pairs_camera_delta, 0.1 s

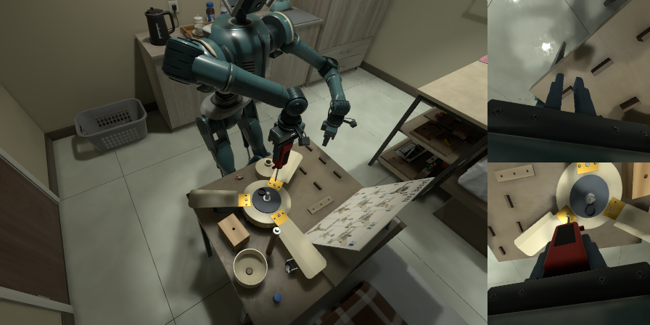R 131 -32 771, -4 65 76, -81 43 -41, 42. L 406 -101 1113, -3 63 77, -39 70 -60, 18. Base. Camera 1607, 4 -64 -77

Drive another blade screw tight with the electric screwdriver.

R: position x=+3 y=-2 z=+1 rotation rx=+0.1 ry=+0.4 rz=-0.1 grip=-10 | L: position x=+0 y=+0 z=+0 rotation rx=-0.1 ry=+0.0 rz=-0.1 | base forward=+0 left=+0 turn_left=+0.0
